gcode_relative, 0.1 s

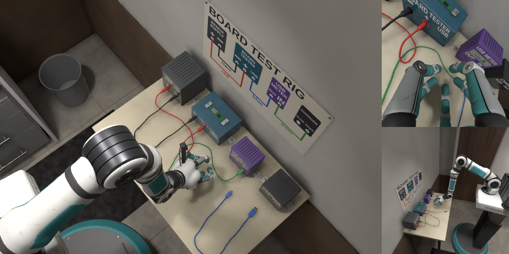R 618 48 77, 70 14 -71, -3 -98 -22, 37, tips 0 -26 147, 25 -8 147, 16 22 147, -15 21 147, -25 -8 147. Base. Camera 385 -274 1369, 20 33 -92, 85 -53 -1

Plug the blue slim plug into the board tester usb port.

G91 G1 X-1.5 Y-21.0 Z-2.0 A-0.3 B1.4 C0.5 S37.2
